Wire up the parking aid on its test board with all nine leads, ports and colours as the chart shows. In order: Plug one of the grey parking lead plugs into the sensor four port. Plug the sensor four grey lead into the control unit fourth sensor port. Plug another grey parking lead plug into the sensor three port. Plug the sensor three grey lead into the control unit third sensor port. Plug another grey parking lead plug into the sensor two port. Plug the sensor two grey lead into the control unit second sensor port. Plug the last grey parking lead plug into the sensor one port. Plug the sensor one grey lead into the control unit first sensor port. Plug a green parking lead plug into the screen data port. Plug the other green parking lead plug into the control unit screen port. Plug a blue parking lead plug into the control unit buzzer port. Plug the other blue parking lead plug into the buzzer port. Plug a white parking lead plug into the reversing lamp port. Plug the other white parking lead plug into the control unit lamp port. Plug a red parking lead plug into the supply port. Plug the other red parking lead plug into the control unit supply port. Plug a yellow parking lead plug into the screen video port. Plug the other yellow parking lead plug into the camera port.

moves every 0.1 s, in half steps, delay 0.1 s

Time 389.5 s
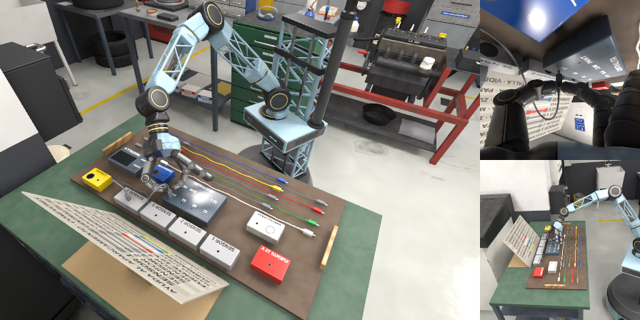C543 R456653379524569432596493527004t500484658i530624658m500511661r470626656e471575534

R500504500t500512494i500496504m500482489r500494506
Rt500517490i500493506m500475482r500490508
R502506500i500493506r500492507
R502512498i500492506m500474482r500492506
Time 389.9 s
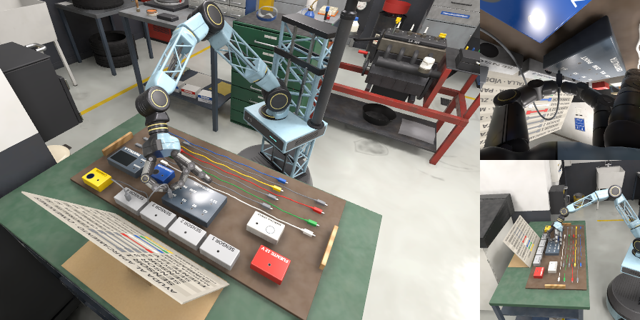C543 R456653379524569432596493527004t500484658i530618663m500512661r470618663e471575534

R502518498i500493505r500492506
R504522499i500494504r500492505
R504522499i500495503r500492505
R504522499502500498500i500495503r500493504
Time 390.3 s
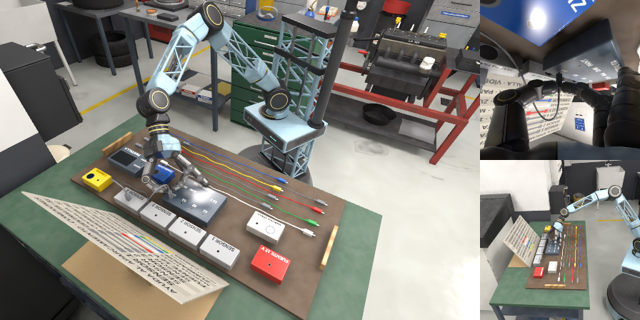C543 R456655379523569431596494527004t500484658i530609669m500512661r470608670e471576534

Ri500494504r500493504
hold
Rr500495503
Ri500496502r500496502
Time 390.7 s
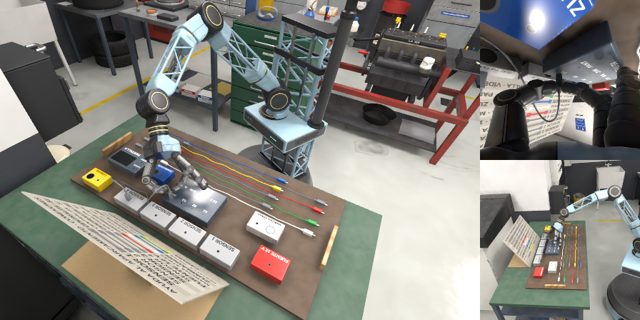C543 R456655380524569432596492526004t500484658i530609670m500512661r470600674e470576534

hold
R503514496t500513493i500498501m500480488r500499500
R503508496t500504498m500492497r500501499
R503504496t500499500m500499500r500502499
